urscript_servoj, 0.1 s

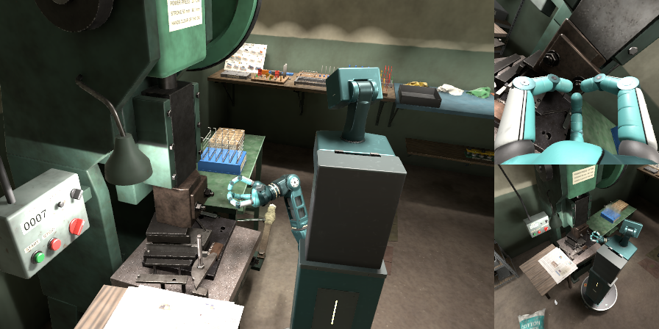R joints -43 7 143 87 -98 50, 167 386 1040, -8 100 0, 97 8 22, 16, tips 0 -16 136, 14 8 136, -14 8 136. Torso joints 545. Base. Camera -920 175 1754, 87 11 -47, 14 -99 3
servoj([-0.7439, 0.1246, 2.4959, 1.5232, -1.7031, 0.8722])
rq_move(228)
set_thumb([0.000, -0.016, 0.136])
set_index([0.014, 0.008, 0.136])
set_middle([-0.014, 0.008, 0.136])
set_torso([0.545])
set_base([0.000, 0.000, 0.0000])

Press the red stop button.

servoj([-0.7402, 0.1255, 2.4926, 1.5269, -1.7041, 0.8705])
set_thumb([0.000, -0.017, 0.136])
set_index([0.014, 0.009, 0.136])
set_base([-0.055, 0.000, 0.0057])
